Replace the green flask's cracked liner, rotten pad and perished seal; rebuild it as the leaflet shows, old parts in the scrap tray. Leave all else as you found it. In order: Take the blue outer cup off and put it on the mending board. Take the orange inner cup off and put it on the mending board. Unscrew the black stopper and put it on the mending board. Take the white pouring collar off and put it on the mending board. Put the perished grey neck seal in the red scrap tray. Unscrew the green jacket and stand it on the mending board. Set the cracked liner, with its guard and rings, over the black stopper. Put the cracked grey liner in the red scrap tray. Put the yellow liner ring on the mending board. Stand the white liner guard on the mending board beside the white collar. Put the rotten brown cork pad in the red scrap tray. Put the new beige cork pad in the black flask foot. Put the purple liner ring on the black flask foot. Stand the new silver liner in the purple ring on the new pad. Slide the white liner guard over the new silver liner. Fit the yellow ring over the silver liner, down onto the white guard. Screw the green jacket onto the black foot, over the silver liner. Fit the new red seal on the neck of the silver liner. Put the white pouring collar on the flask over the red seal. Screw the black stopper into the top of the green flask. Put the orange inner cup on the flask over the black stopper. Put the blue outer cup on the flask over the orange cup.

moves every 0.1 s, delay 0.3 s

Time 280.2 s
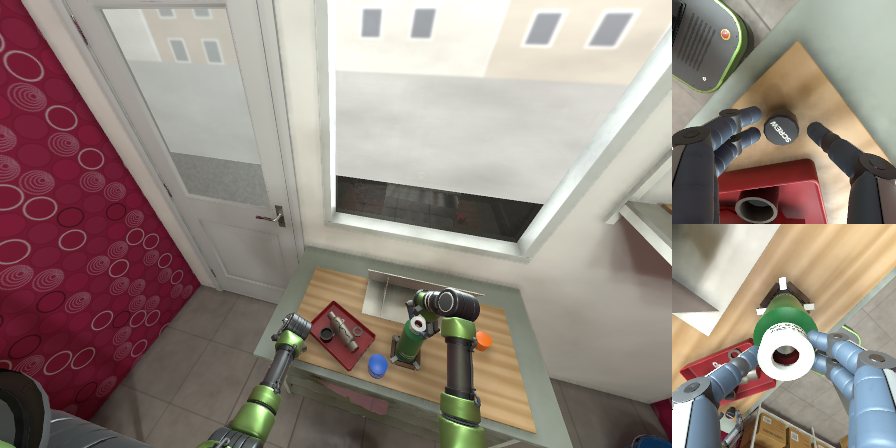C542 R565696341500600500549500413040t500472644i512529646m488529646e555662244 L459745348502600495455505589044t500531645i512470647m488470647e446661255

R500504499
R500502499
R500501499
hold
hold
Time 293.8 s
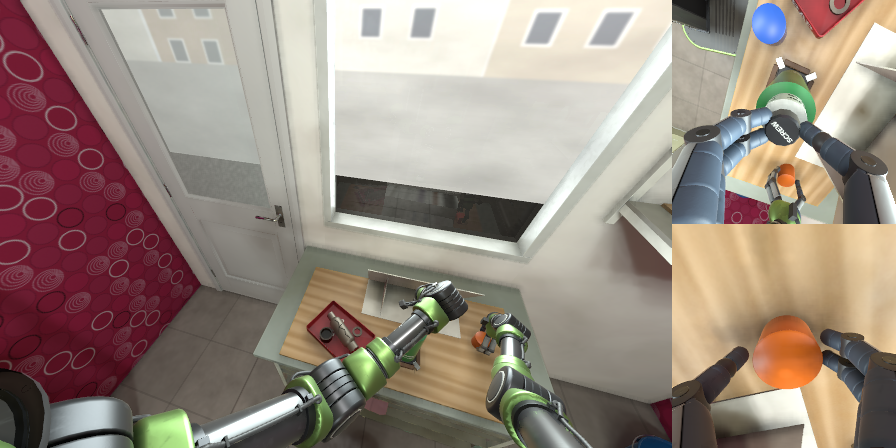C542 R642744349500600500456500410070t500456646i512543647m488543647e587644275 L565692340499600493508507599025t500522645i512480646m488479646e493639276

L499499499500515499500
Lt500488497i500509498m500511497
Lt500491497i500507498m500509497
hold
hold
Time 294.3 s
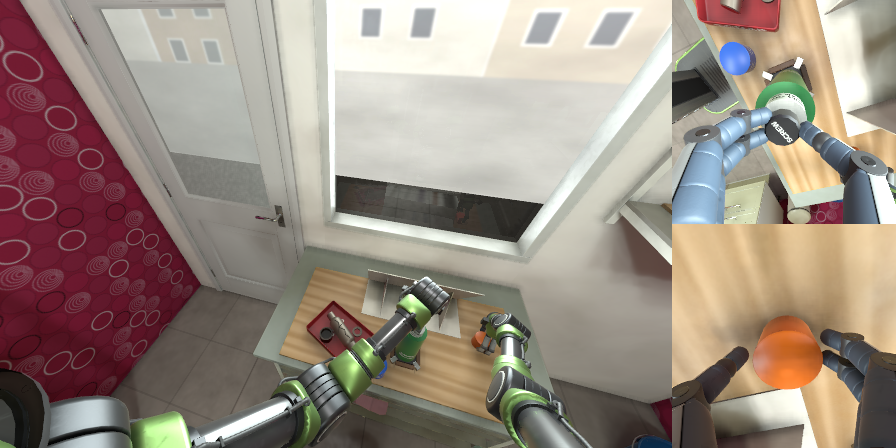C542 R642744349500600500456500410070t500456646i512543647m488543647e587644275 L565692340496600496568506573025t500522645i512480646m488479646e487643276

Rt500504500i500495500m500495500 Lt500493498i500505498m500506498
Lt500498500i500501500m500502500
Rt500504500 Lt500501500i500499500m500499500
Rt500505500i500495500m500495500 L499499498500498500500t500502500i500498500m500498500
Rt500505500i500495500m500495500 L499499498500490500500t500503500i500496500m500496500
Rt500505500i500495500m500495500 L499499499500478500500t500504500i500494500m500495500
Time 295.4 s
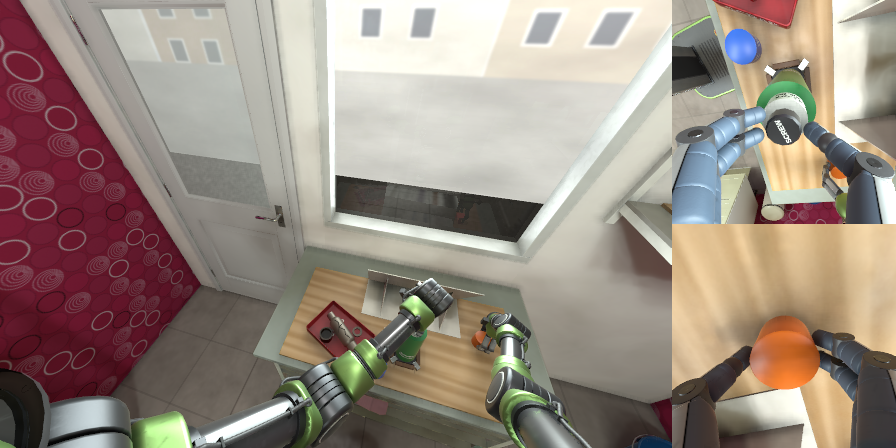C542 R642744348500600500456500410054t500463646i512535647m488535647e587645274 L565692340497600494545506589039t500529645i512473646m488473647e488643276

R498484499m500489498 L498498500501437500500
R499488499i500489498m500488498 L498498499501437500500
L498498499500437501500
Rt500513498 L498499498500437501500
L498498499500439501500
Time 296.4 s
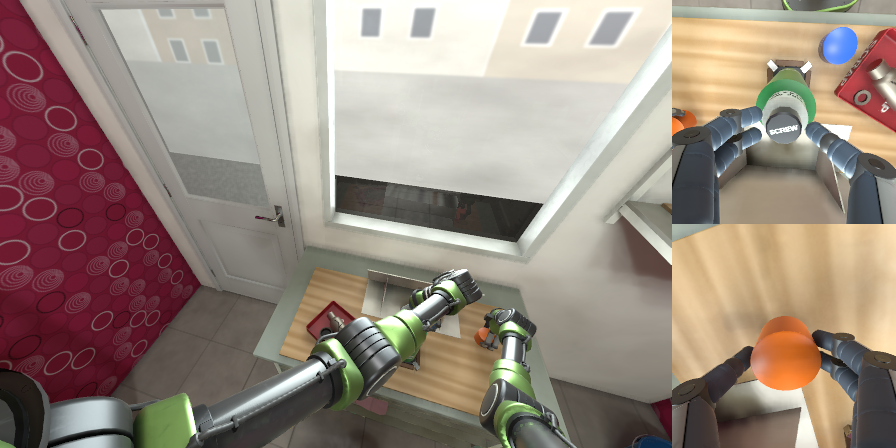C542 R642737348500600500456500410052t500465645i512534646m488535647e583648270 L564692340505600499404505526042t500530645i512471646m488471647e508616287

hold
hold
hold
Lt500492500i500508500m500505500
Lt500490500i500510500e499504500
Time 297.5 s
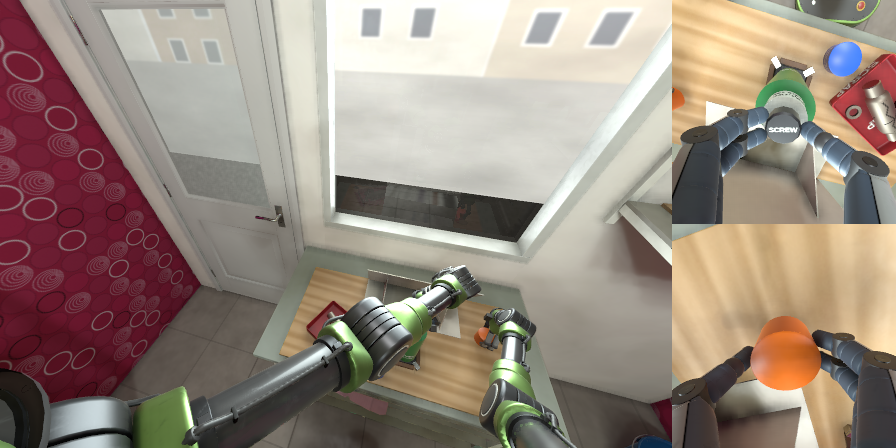C542 R642737349500600500456500410052t500465645i512534646m488535647e583648270 L564692340505600499401505510031t500525645i512477647m488477647e512606291

L497499498500545500500t500490497i500508497m500505498
L497499498500560499500t500490496i500509497m500506498
L498499499501569500500t500489496i500510497m500507498
L498498499501573500500t500488496i500511497m500508498
L499498499501574500500t500487496i500512496m500509497
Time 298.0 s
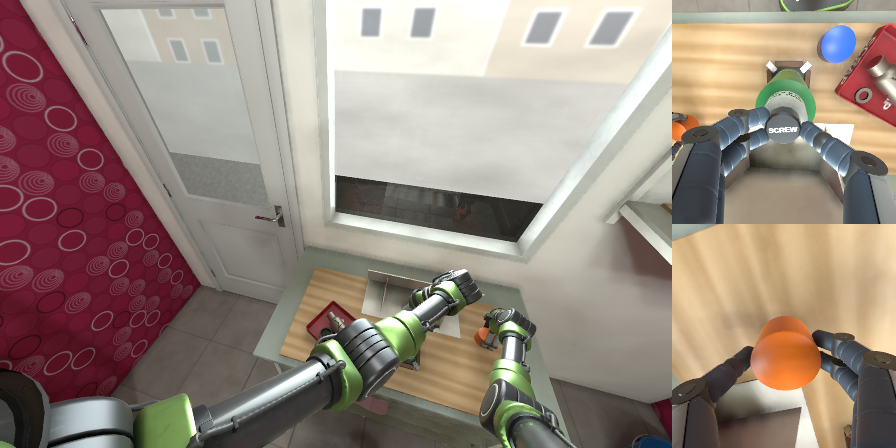C542 R642737348500600500456500410052t500465645i512534646m488535647e583648270 L564692340505600497410506544027t500523645i512478646m488479646e508617287

L499498499501575500500
L499499500501575499500
L499499500501573499500
L499498500501564499500
L499498500501552499500
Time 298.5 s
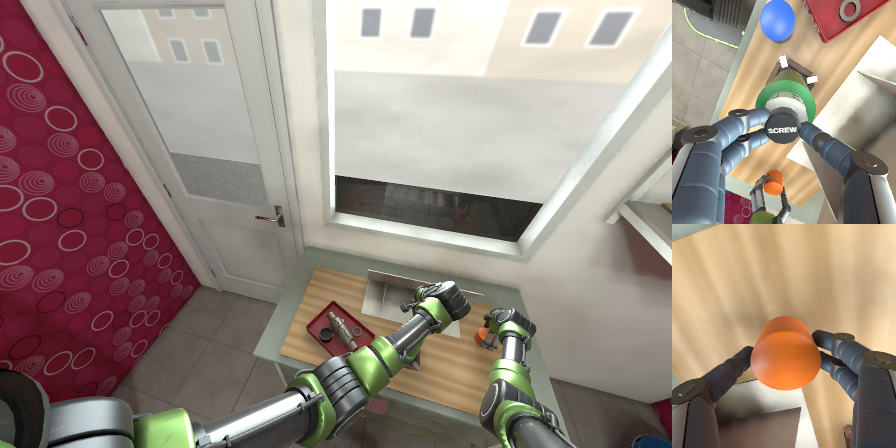C542 R642737349500600500456500410052t500465645i512534646m488535647e583648270 L564692340499600493496507600026t500522644i512478646m488480646e495637277

L499498500501533498500
hold
hold
hold
L499498500499500500500
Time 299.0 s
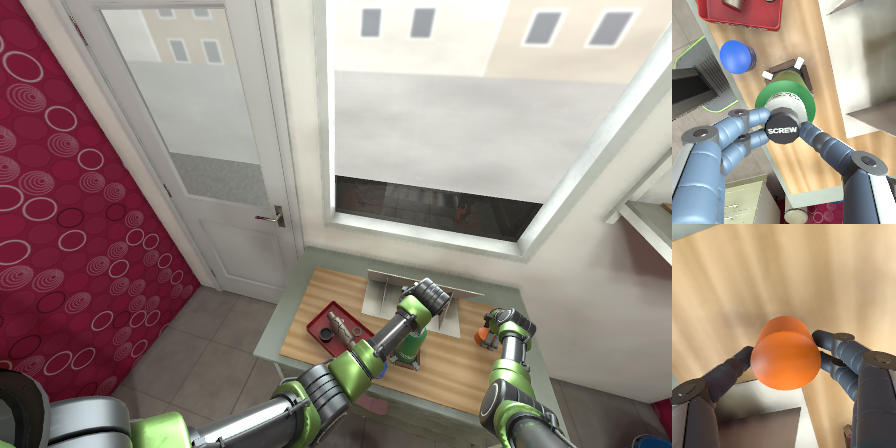C542 R642737349500600500456500410052t500465645i512534646m488535647e583648270 L565692340496600497568505574026t500522644i512478646m488480646e487643276

hold
hold
hold
Lt500493498i500506499m500505499
Lt500500501i500501500m500501500
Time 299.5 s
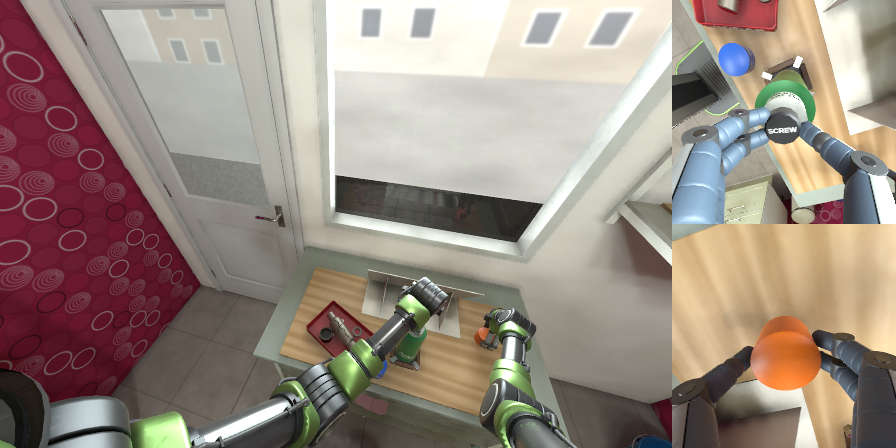C542 R642737349500600500456500410052t500465645i512534646m488535647e583648270 L565692340496600496570505572026t500522644i512478646m488480646e486644276

Lt500502500i500498500m500498500
L499498500500498500500t500503500i500497500m500497500
L499499500500489500500t500503500i500496500m500496500
L498499500500478500500t500505500i500495500m500494500
L498499499500462500500m500494500
L498498498500450500500t500504500i500497500
L499498498500442500500i500498500m500498500
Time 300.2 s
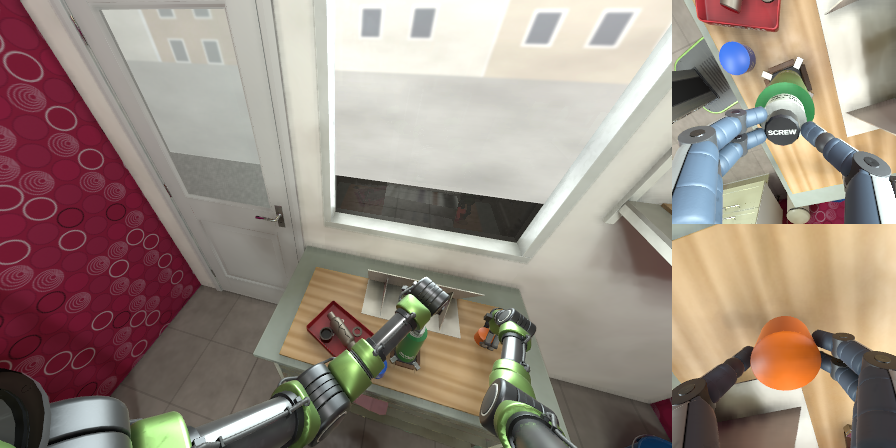C542 R642737349500600500456500410052t500465645i512534646m488535647e583648270 L565692340496600496565505576033t500526645i512475647m488476646e487643276

L498498499501438500500
L498498500501437500500
L498498500501437500500
L498498499501438500500
L498498499501438500500
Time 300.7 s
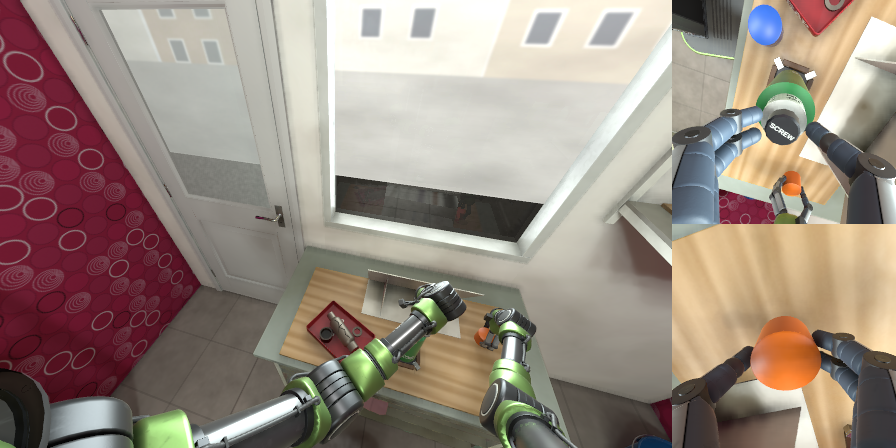C542 R642737349500600500456500410052t500465645i512534646m488535647e583648270 L564692340500600494494506600042t500530645i512471647m488471646e493639276

L498499498500438500500
L498498498500439500500
L497498498500448501500
L497498499500459501500
L496498498500475501500
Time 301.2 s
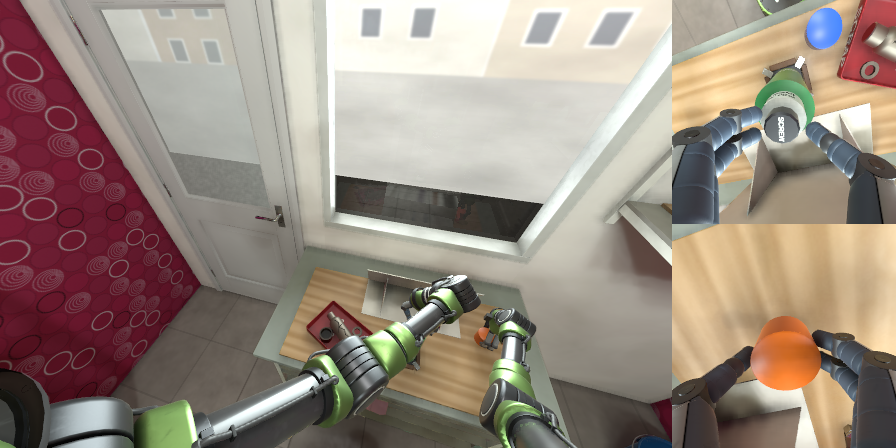C542 R642737349500600500456500410052t500465645i512534646m488535647e583648270 L564692340505600497417506555042t500530645i512471647m488471646e503626283

L496497497500488500500e508477509
Le501497502
L496498497
hold
hold
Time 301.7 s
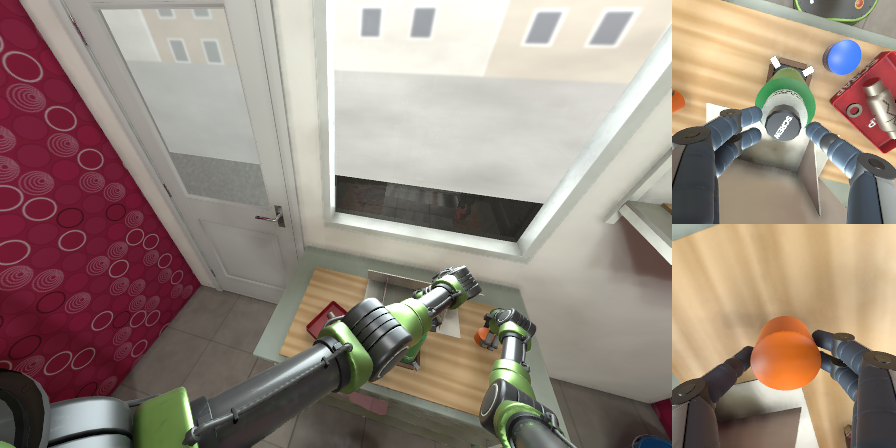C542 R642737348500600500456500410052t500465645i512534646m488535647e583648270 L564692340505600499401505512042t500530645i512471647m488471646e512606291

hold
Lt500497500i500504500m500504500
Lt500490500i500505500m500510500
Li500505500
Lt500496500i500505500m500504500
Lt500501500i500505500m500503500
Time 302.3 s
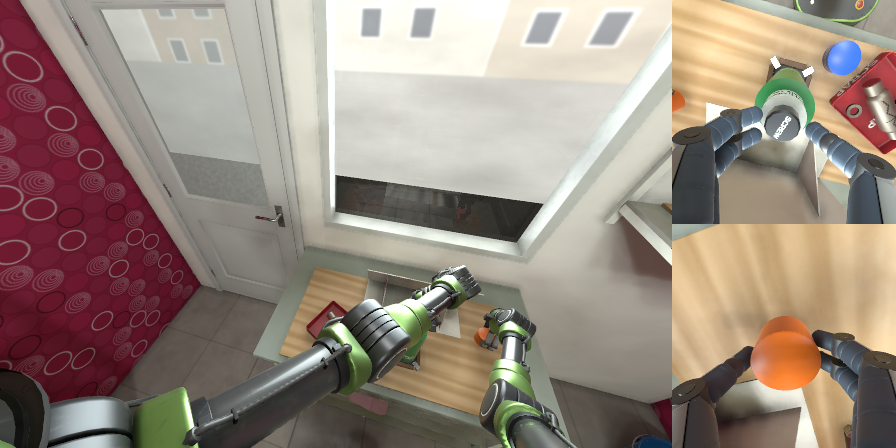C542 R642737348500600500456500410052t500465645i512534646m488535647e583648270 L564692340505600499401505512040t500529645i512472647m488472646e512607291

L497498497500502500500t500498500i500502500m500502500
L497498498500512500500t500491497i500505498m500506498
L497499498500526500500t500487496i500507498m500507498
L497499498500545499500m500507498
L498499498500560499500i500508498m500508498
L498499498501569500500t500488496i500509497m500509497
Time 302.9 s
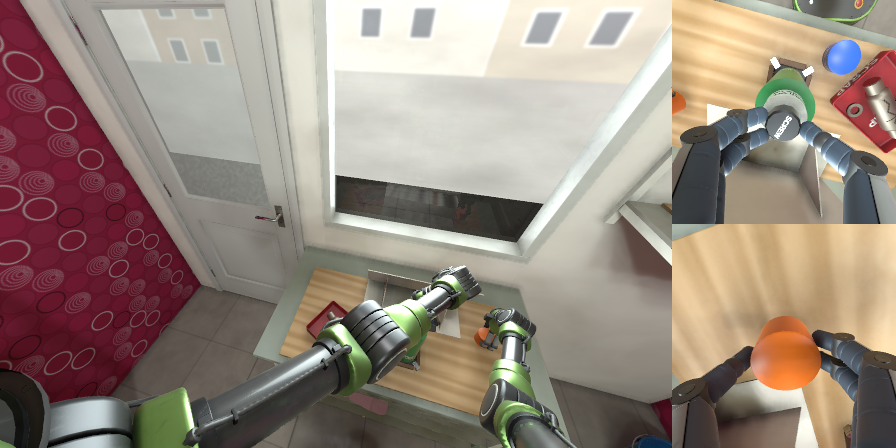C542 R642737348500600500456500410052t500465645i512534646m488535647e583648270 L564692340505600499401505516028t500523645i512476647m488479647e511609290

L498499499501573500500t500487496i500511497m500510497
L499499500501574500500t500486495i500512496m500512496
L498499500501575500500
L498499499501575499500
L498499499501573499500m500511497
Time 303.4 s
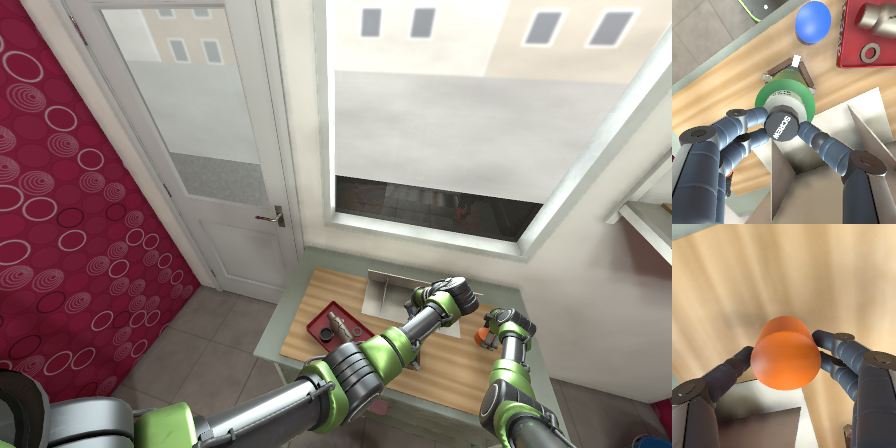C542 R642737348500600500456500410052t500465645i512534646m488535647e583648270 L565692340503600494445506583026t500521645i512476647m488479646e500631280

L498499499501563499500
L499498500501550499500
L498498500501531499500
L498498500500516499500
hold
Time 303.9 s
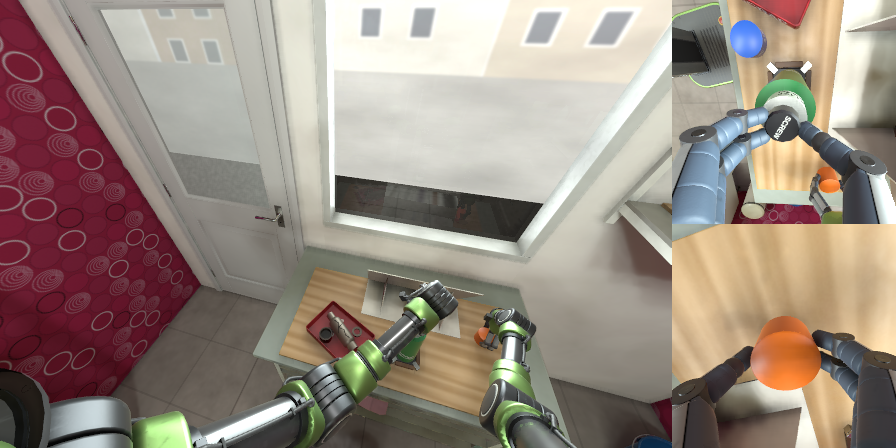C542 R642737348500600500456500410052t500465645i512534646m488535647e583648270 L565692340496600495547506588026t500521645i512477646m488480646e488642275

L498498501
hold
hold
L498499499500500500500
hold
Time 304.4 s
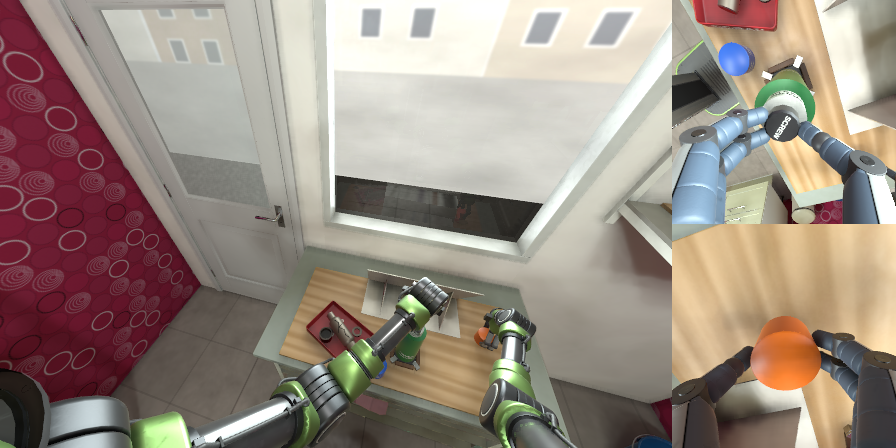C542 R642737349500600500456500410052t500465645i512534646m488535647e583648270 L565692340496600496570505572026t500521645i512477646m488480646e486644276

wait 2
L498498500t500491497i500507498m500507498
L498498501499498499500t500499500i500501500m500501500
Lt500501500i500499500m500499500
L498498501500497500500t500502500i500497500m500497500
L498499501500489500500t500503500i500496500m500496500
L498499500500478500500t500506500i500494500m500493500
L498499499499462500500t500507500i500497500m500493500
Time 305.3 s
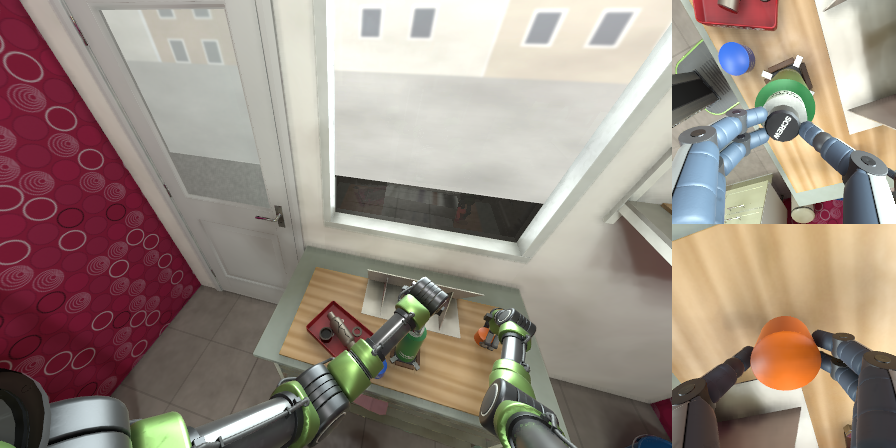C542 R642737349500600500456500410052t500465645i512534646m488535647e583648270 L565692340496600496569505572029t500523645i512476647m488478647e486644276

L499498498500449500500t500505500i500498500m500495500
L499498499500441500500m500498500
L499498499501438500500
L499498500501437500500
L498499499501437500500
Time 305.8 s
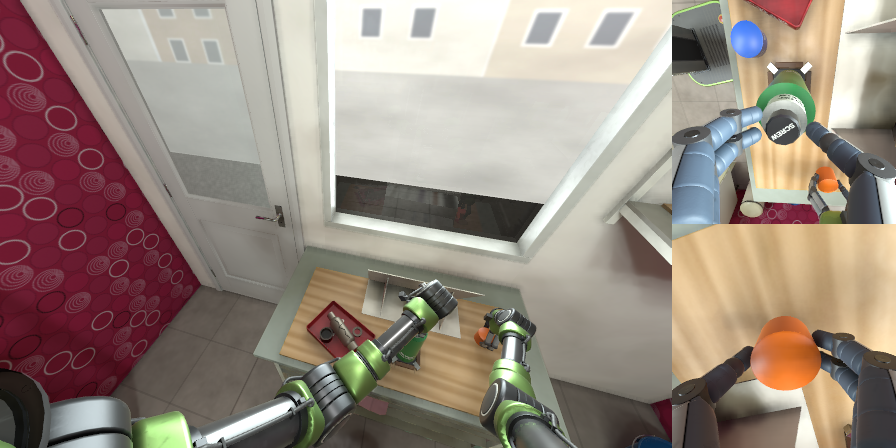C542 R642737349500600500456500410052t500465645i512534646m488535647e583648270 L565692340498600494529506595043t500530645i512471647m488470647e489642276

L498499499501437500500
L498499499501437500500
L498498499500437501500
L497498498500439501500
L497497498500449501500
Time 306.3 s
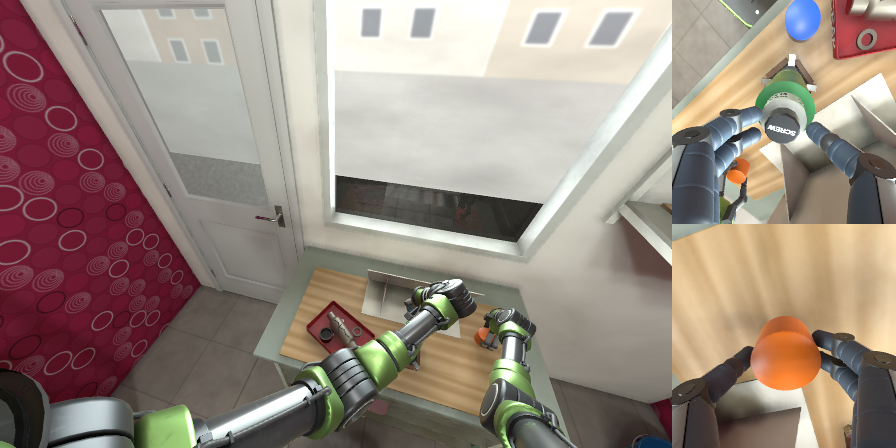C542 R642737349500600500456500410052t500465645i512534646m488535647e583648270 L564692340504600495441506581043t500531645i512471647m488470647e499632279

L497498498500460500500
L496497498500475500500e518449519
L496498498500487500500e511464511
hold
hold
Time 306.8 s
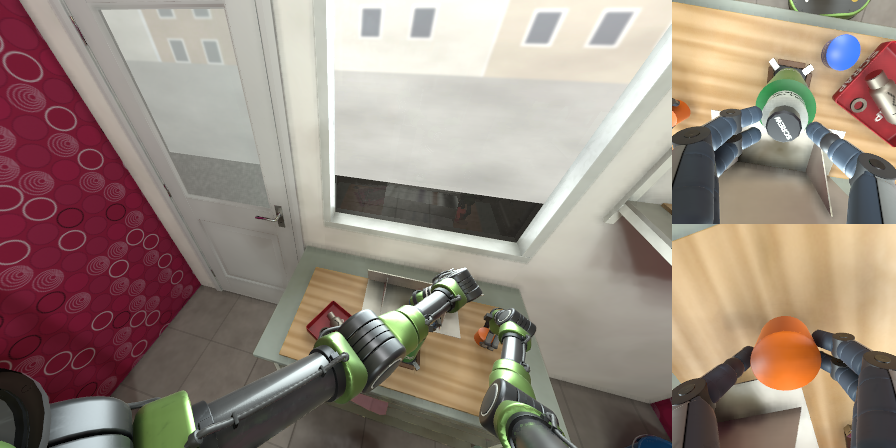C542 R642737348500600500456500410052t500465645i512534646m488535647e583648270 L565692340505600499402505517043t500531645i512471647m488470647e510612289

hold
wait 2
L497498497t500499500i500502500m500502500
Lt500491500i500505500m500510500e498504498
Lt500490500m500505500
Lt500496500i500505500m500505500
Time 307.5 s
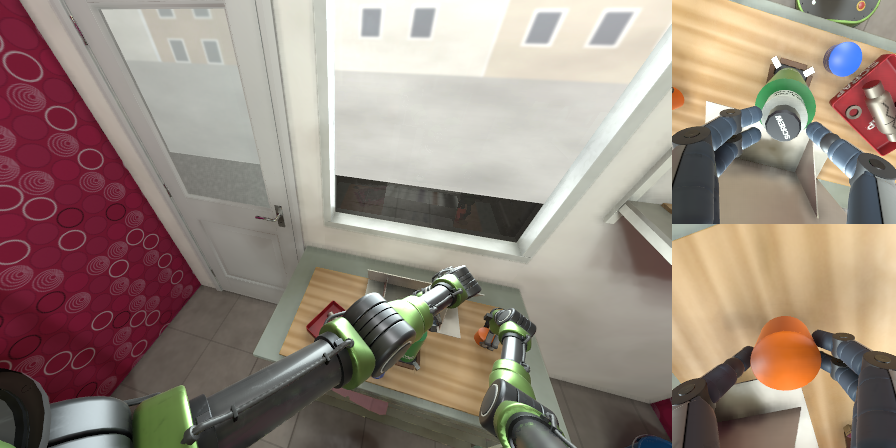C542 R642736348500600500456500410052t500465645i512534646m488535647e583648270 L564692340505600499401505510043t500531645i512471647m488470647e513603292

Lt500501500i500505500m500505500
L497498498500503500500i500505500
L497498498500512500500t500495499i500503499m500503499
L497499498500526500500t500484495i500509496m500509496
L496500498500544499500t500475491i500516494m500515494
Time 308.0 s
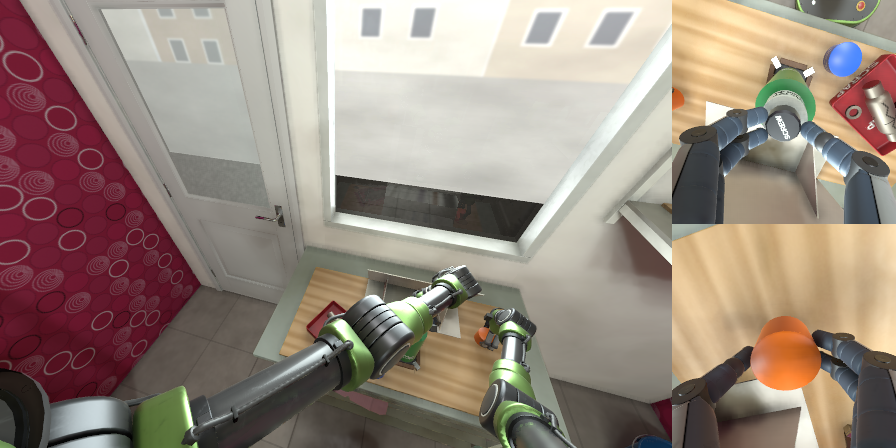C542 R642736348500600500456500410052t500465645i512534646m488535647e583648270 L565691340505600499401505510031t500525645i512477647m488478647e513604291

L497499498500560499500t500476490i500518493m500516494
L497498498501569500500t500478491i500519493m500516494
L498498499501572500500
L498498499501566500500t500480492
L498498499501558500500
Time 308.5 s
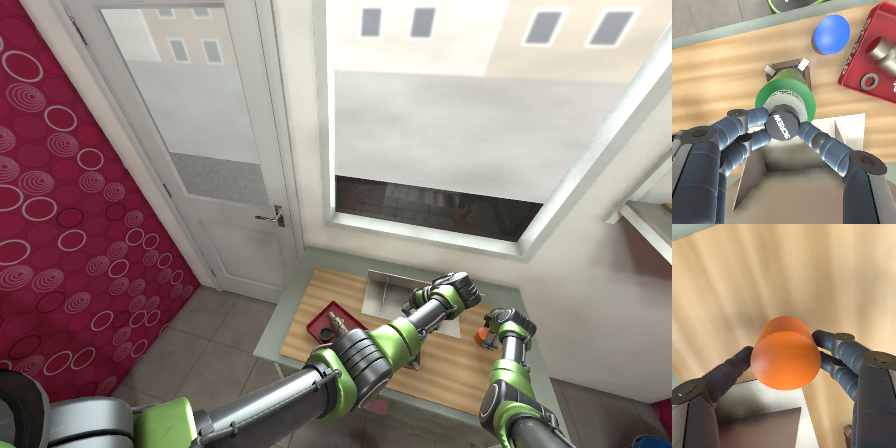C542 R642736348500600500456500410052t500465645i512534646m488535647e583648270 L565692340505600496421507560025t500521644i512477646m488481646e505622284

L498498499501551500500i500519494m500515495
L498498499501548499500
L498498499501547499500
L498498499500547499500t500481493i500518494
L498498499500547499500
